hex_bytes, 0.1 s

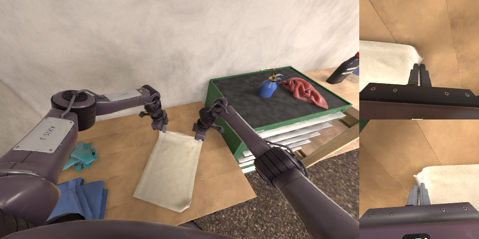R 103 664 439, -10 99 10, -25 7 -97, 4. L -91 665 494, 19 98 3, 24 -7 97, 4. Base. Head 9 49. Camera 1508, 0 75 66, 100 0 0

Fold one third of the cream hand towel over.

7EE8757968617F97F8FFF7EF78F7967A680D81CFFF800800800800800
